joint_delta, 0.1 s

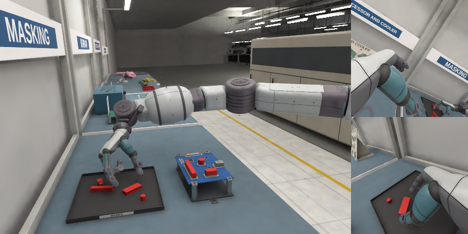R joints -49 122 71 41 155 -74 -32, 853 -586 46, -18 61 -77, 96 28 -1, 47, tips 22 11 153, 22 104 155, 9 54 93. L joints 85 18 -7 125 53 -80 72, 713 39 357, 18 -92 -34, -96 -10 -26, 119, tips 21 14 152, 30 -130 154, 6 -130 154. Torso joints 284. Base. Camera 1048 144 434, -44 -86 -26, -88 47 -3

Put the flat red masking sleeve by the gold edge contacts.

R496498500508501508498501t500500500i500500500m500500500
